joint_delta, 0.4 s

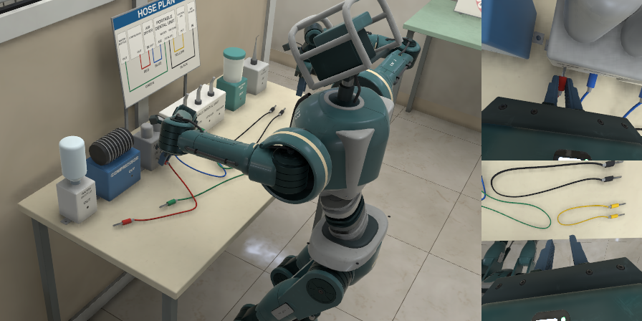R joints 45 97 -35 124 99 -92 18, 322 -403 1027, 6 1 -100, 20 -98 0, 31. L joints 87 8 -112 71 -107 60 -108, 582 20 849, 37 1 -93, 1 -100 -1, 14. Torso joints 399. Base. Camera -397 1269 1977, 40 -72 -57, -84 -53 8

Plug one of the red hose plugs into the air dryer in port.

R499494501496497496500500 L482470513401526488426486 B500500500
